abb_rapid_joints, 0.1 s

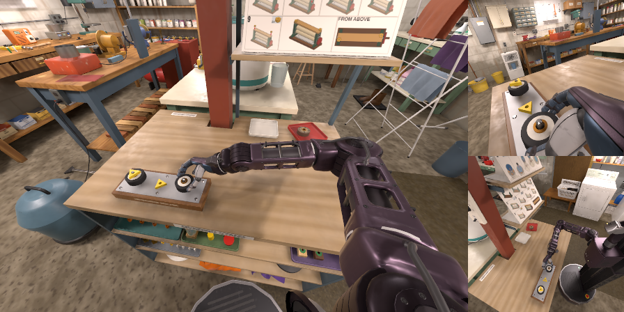R joints 79 45 -92 117 62 -27 83, 452 45 868, -25 73 -64, 95 33 0, 52, tips 13 6 105, 20 71 106, 5 71 105, -8 35 47, -18 35 43. Torso joints 540. Base. Head -15 44. Camera 130 -24 1264, 69 -19 -70, -27 -96 0
MoveAbsJ [79.1,45.1,-92.5,117.4,62.0,-26.6,82.5], vmax, fine, tool0;
g_MoveTo 52.0;
Set_thumb [12.7,6.4,104.7];
Set_index [19.7,71.0,105.6];
Set_middle [5.4,71.1,105.3];
Set_ring [-8.0,35.2,47.2];
Set_little [-18.2,35.0,42.8];
Set_torso [539.6];
Set_base [0.0,0.0,0.0];
Set_head [-15.4,44.4];

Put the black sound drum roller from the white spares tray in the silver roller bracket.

MoveAbsJ [78.4,45.0,-92.5,117.1,61.4,-26.3,82.5], vmax, fine, tool0;
g_MoveTo 37.1;
Set_thumb [14.0,22.6,103.6];
Set_index [19.0,62.4,105.3];
Set_middle [5.3,63.6,104.3];
Set_ring [-8.1,35.3,47.0];
Set_little [-18.0,35.0,42.8];
Set_base [-0.2,0.0,0.0];
Set_head [-15.3,44.4];
